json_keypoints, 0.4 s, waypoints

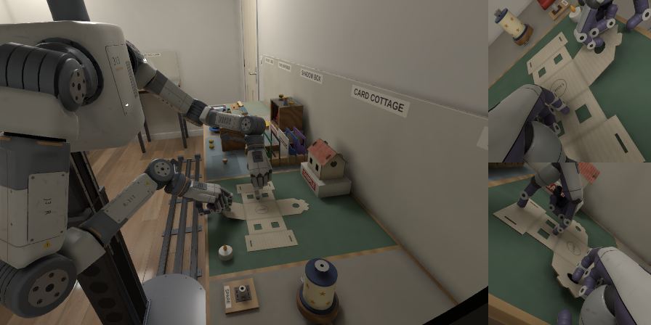R 320 -75 14, 24 0 -97, 97 -3 24, 26, tips 16 18 106, 17 76 107, 6 43 74, -10 40 66, -21 39 60. L 458 23 19, 1 6 -100, 1 100 6, 50, tips 15 -2 125, 15 -91 125, 6 -44 74, -10 -40 66, -22 -39 60. Base. Camera 336 -685 504, 11 88 -47, 99 -15 -5
{"right": {"points": [291.0, -75.0, 130.9, 297.6, -74.4, 8.8, 342.6, -76.0, 20.0], "thumb": [16.1, 18.3, 106.2], "index": [16.7, 76.0, 107.4], "middle": [6.1, 43.3, 73.7], "ring": [-9.8, 39.8, 65.6], "little": [-21.3, 38.9, 59.7]}, "left": {"points": [456.4, 15.0, 138.3, 457.9, 57.5, 20.7, 457.1, -12.4, 16.3], "thumb": [15.3, -2.3, 124.9], "index": [15.0, -91.0, 125.2], "middle": [6.2, -43.7, 74.3], "ring": [-9.8, -40.0, 66.1], "little": [-21.5, -39.1, 59.6]}, "base": [0.0, 0.0, 0.000]}

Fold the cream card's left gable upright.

{"right": {"points": [344.3, -78.0, 169.1, 344.4, -77.1, 46.9, 390.0, -78.2, 55.7], "thumb": [16.2, 18.2, 106.3], "middle": [6.1, 43.3, 73.8], "ring": [-9.8, 39.8, 65.2], "little": [-20.9, 39.3, 59.0]}, "left": {"points": [456.5, 15.4, 125.9, 457.2, 60.6, 9.9, 456.5, -5.1, 3.1], "thumb": [15.3, -2.4, 124.9], "index": [16.0, -83.2, 126.9], "middle": [6.2, -43.7, 74.2], "ring": [-9.8, -40.1, 66.0], "little": [-21.2, -38.8, 59.7]}}
